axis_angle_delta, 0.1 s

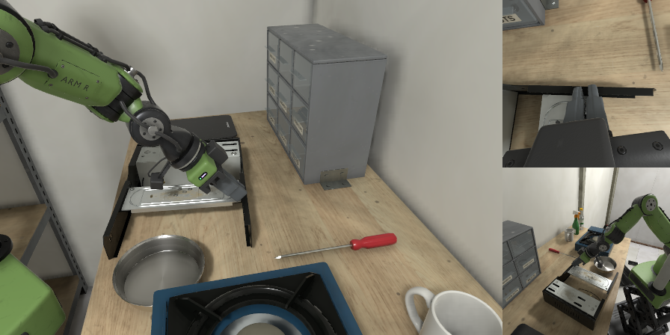R 231 510 938, 41 50 -77, 77 -64 -1, 7. Camera 563 84 1335, -48 69 -54, 83 56 -2

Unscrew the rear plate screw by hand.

position: 0.0 -0.1 0.1; rotation: -0.01 -0.04 1.00 9.5; gripper: 0.0
